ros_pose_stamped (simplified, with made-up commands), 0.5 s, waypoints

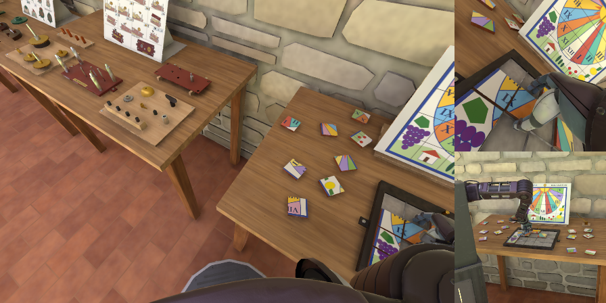R 148 -528 869, 0 0 -100, 71 -71 0, 64, tips 13 0 104, 20 77 105, 5 77 105, -8 35 50, -18 33 45. Base. Camera 119 -17 1430, 55 -11 -83, -19 -98 0
pose: {position: {x: 0.1475, y: -0.5279, z: 0.8689}, orientation: {x: 0.924, y: 0.383, z: 0.001, w: 0.000}}
gripper: {position: 0.0641}
thumb: {thumb_x: 0.0126, thumb_y: 0.0002, thumb_z: 0.1045}
index: {index_x: 0.0202, index_y: 0.0770, index_z: 0.1055}
middle: {middle_x: 0.0053, middle_y: 0.0770, middle_z: 0.1053}
ring: {ring_x: -0.0084, ring_y: 0.0353, ring_z: 0.0501}
little: {little_x: -0.0182, little_y: 0.0331, little_z: 0.0454}
base: {forward: 0.0000, left: 0.0000, turn_left: 0.000}

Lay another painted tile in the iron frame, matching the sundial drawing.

pose: {position: {x: 0.1475, y: -0.5276, z: 0.8846}, orientation: {x: 0.923, y: 0.385, z: -0.001, w: 0.000}}
gripper: {position: 0.0640}
thumb: {thumb_x: 0.0127, thumb_y: 0.0004, thumb_z: 0.1045}
index: {index_x: 0.0202, index_y: 0.0773, index_z: 0.1054}
middle: {middle_x: 0.0053, middle_y: 0.0773, middle_z: 0.1053}
ring: {ring_x: -0.0083, ring_y: 0.0335, ring_z: 0.0546}
little: {little_x: -0.0181, little_y: 0.0335, little_z: 0.0476}
base: {forward: 0.0002, left: -0.0005, turn_left: 0.000}
